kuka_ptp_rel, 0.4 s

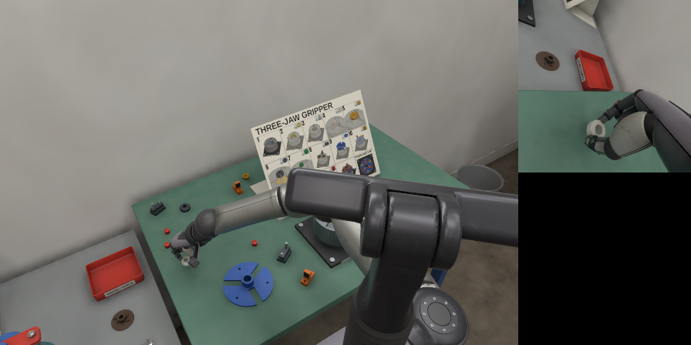R joints 103 7 57 72 -89 -32 36, 593 107 889, 0 0 -100, 81 59 0, 11, tips 13 23 104, 13 56 105, 6 37 53, -9 35 47. Torso joints 753. Base. Camera -79 202 1721, 69 -35 -64, -49 -87 -5

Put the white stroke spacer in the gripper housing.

PTP_REL {A1 1.89, A2 15.57, A3 4.06, A4 11.85, A5 5.60, A6 -1.21, A7 -19.14}
GRIP(0.0)
